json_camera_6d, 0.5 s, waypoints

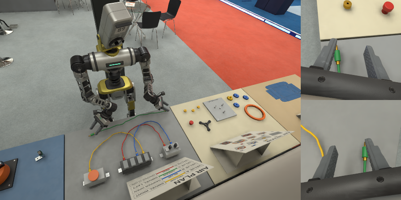R -392 214 1002, -60 80 5, -71 -56 42, 50. L 140 61 1189, 74 43 52, 3 75 -66, 50. Base. Camera 1001, 8 -66 -75
{"right": {"position": [-0.392, 0.214, 1.002], "rotation": [-0.368, -0.213, -0.905, -0.712, -0.561, 0.421], "gripper": 0.050}, "left": {"position": [0.140, 0.061, 1.189], "rotation": [0.670, -0.505, -0.544, 0.030, 0.751, -0.659], "gripper": 0.050}, "base": [0.000, 0.000, 0.000]}

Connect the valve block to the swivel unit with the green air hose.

{"right": {"position": [-0.414, 0.221, 1.028], "rotation": [-0.454, -0.294, -0.841, -0.537, -0.663, 0.522], "gripper": 0.050}, "left": {"position": [0.136, 0.063, 1.222], "rotation": [0.647, -0.618, -0.446, 0.280, 0.737, -0.615], "gripper": 0.050}, "base": [0.000, 0.000, 0.000]}
